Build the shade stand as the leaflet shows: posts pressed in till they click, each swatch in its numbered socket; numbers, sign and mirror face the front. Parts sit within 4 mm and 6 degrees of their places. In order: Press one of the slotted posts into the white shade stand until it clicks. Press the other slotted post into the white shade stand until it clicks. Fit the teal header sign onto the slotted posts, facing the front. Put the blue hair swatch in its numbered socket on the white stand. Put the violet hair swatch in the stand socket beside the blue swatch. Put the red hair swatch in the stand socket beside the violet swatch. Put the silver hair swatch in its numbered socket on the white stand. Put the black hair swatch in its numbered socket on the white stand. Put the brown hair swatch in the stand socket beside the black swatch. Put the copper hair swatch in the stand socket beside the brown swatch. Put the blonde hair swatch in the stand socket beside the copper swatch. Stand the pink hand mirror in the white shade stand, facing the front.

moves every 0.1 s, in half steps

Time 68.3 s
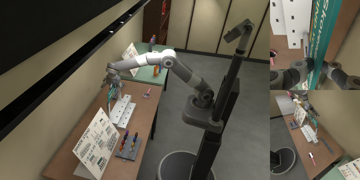C535 R460733590495587549403485518000t500488675i530594676m500510677r470596676e556643541

R497506495
R499504497497500501500
R501504503495500503500
R502506507493500502500
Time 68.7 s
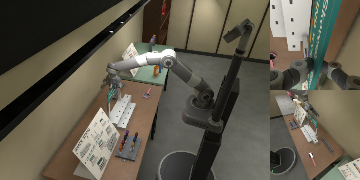C535 R459734590494588547403484518000t500488675i530594676m500510677r470596676e556643541

R503508505493498502500
R503510505496500501500
R503508505
R499506502
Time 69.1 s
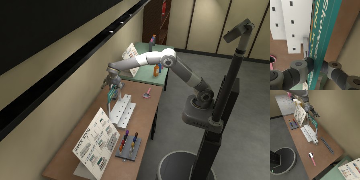C535 R460736591494589545403484519000t500488675i530594676m500510677r470596676e556643543

hold
hold
hold
R500506500
R500516500
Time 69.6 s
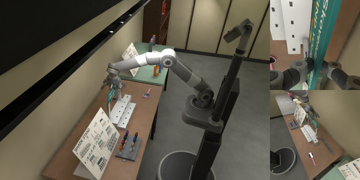C535 R460738591494589545403484519000t500488675i530594676m500510677r470596676e556644543

R500528500
R500538500
R500544500
R502546501
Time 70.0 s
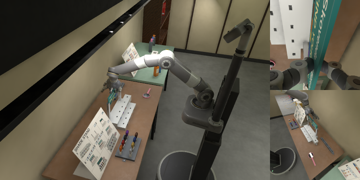C535 R460746591494589545403484519000t500488675i530594676m500510677r470596676e554646543

R502540501
R500530500
R500522500
R500516500
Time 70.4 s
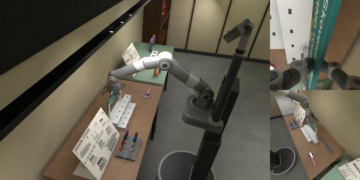C535 R460753591494589545403484519000t500488675i530594676m500510677r470596676e551649543

R500508500
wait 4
Rt500516492m500476488r500499500
Rt500506498m500491497
Rt500499500m500501500r500501500
Rt500498500m500502500r500501500
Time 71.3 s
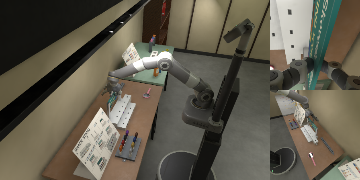C535 R460753591494589545403484519002t500487675i530594676m500512677r470596676e551649543

Rt500497500m500502500
Rt500496500m500503500
Rt500487500i500515492m500512500r500514492
Rt500489500i500520489r500517490
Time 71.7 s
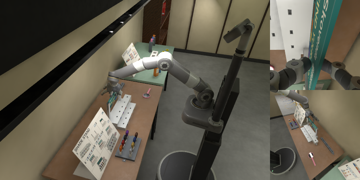C535 R460754591494589545403484519017t500479675i530602673m500519677r470603673e551649543

Ri500523486r500516490
Ri500515489r500516489
R501496498i500510492m500501501r500512490
R502482492i500506495r500509493
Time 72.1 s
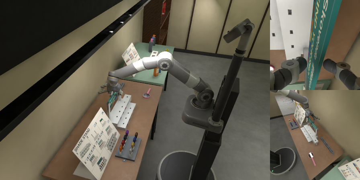C535 R460753590494589545403484519028t500474675i530622659m500525678r470621660e551649543

R504468482500498500500
R507454471498492499500
R514450463495484496500t500499501
R519460460494476492500
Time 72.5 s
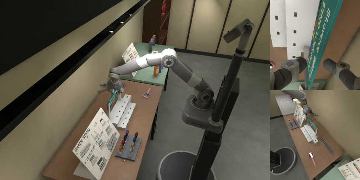C535 R462743583491590542401486510028t500473676i530624657m500525678r470624658e557643542

R522478463495470490500
R523488461494466492500r500501499
R523490461494466492500
R524490459494466492500
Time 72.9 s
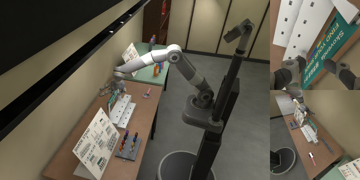C535 R467740575487592536402493484029t500473676i530624657m500525678r470624658e564635542

R524494459494464492500
R524498459494464494500
R525498460494466494500
R525498460496466494500
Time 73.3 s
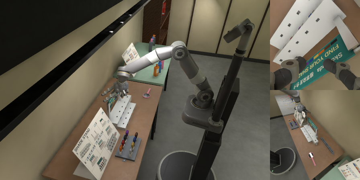C535 R472740565483594528409496458029t500473676i530624657m500525678r470623658e571630544

R524500459496464494500
R524502459495464496500
R524502459497466497500
R525502460497466497500
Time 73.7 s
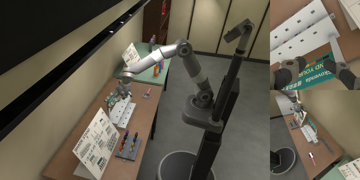C535 R477740556479595521424497435029t500473676i530624657m500525678r470623658e577626545

R524504457496464499500
R524506459498464499500
R525506462498464499500
R524506459498464499500
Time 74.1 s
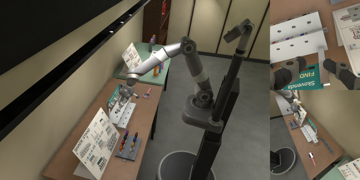C535 R483741546474596513446497416029t500473676i530624657m500525678r470623658e583622546

R524508459497466501500
R524508459499464502500
R525510462499464502500
R523512461499464502500
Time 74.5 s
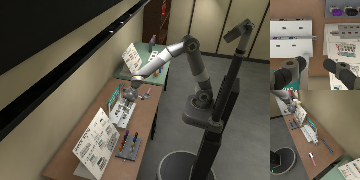C535 R488744537471595505471496404029t500473676i530624657m500525678r470623658e587620547

R523512461499464504500
R523514461501464504500
R523516461501466504500
R523516461501466504500
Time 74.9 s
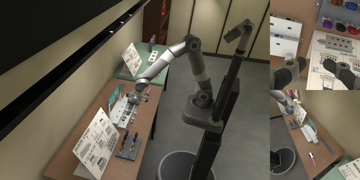C535 R493747528467594497498496400029t500473676i530624657m500525678r470623658e590619548

R522518463500464506500
R522518463501464509500
R522520463501466509500
R522522463502466507500
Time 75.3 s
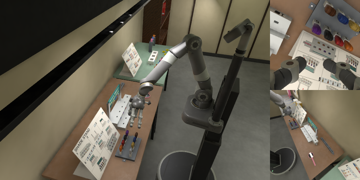C535 R498751519463592489526499403029t500473676i530624657m500525678r470623658e591619549

R520526464503466509500
R519528466503466511500
R521528467503464509500
R519530468503464509500
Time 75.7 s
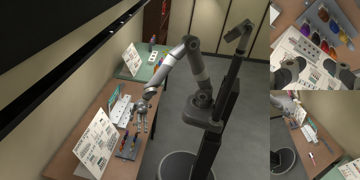C535 R502757511461590481551505414029t500473676i530624657m500525678r470623658e589620551

R517532472503466511500
R517536472504468514500
R517536474504468514500
R516538476504466514500
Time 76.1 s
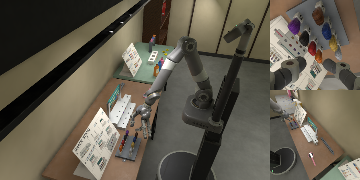C535 R505765505457586473570513430029t500473676i530624657m500525678r470623658e584622549

R512542481504468514500
R512544483505468516500
R509544484505468516500
R506544487506472514500
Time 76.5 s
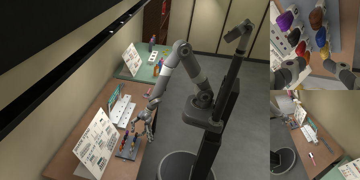C535 R508775501455583466583525451029t500473676i530624657m500525678r470623658e576626543

R502546494505478512500
R496550501502486507500
R488552505
R492544506
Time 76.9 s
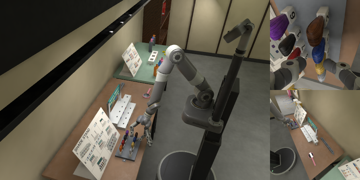C535 R506786501455581463586529459029t500473676i530624657m500525678r470623658e565634539

R497534503
R499516502e485514500
Re497504503
hold
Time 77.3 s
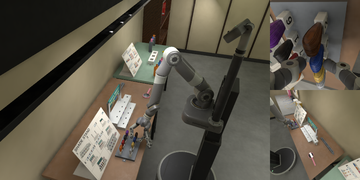C535 R506789501455581463586529458029t500473676i530624657m500525678r470623658e561638539

hold
R500500500t500505500m500495500
Rt500506500m500494500
Rt500506500m500494500
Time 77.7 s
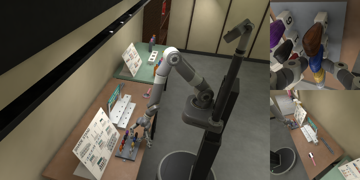C535 R506789501455581463586529458020t500477676i530624657m500520678r470623658e561638539

Rt500506500m500494500
Rt500506500m500498500
Rt500504498m500493497r500500499
Rt500507496i500496503m500486494r500497503
